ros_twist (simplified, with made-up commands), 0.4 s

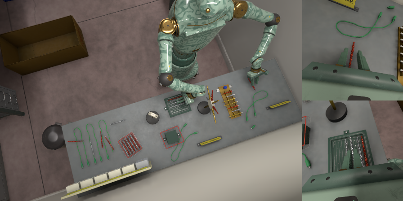R 489 -256 45, 3 -67 -74, -100 -4 -1, 7. L 537 380 40, 67 7 -74, 11 -99 1, 28. Base. Camera 677 -549 1463, -18 7 -98, 31 95 1

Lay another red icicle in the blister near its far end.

right_twist: {linear: {x: 0.000, y: -0.004, z: -0.033}, angular: {x: 0.02, y: 0.00, z: 0.00}}
right_gripper: {position: 0.006}
left_twist: {linear: {x: 0.016, y: -0.003, z: -0.054}, angular: {x: 0.00, y: 0.00, z: 0.00}}
left_gripper: {position: 0.028}
cmd_vel: {linear: {x: 0.000, y: 0.000}, angular: {z: 0.000}}
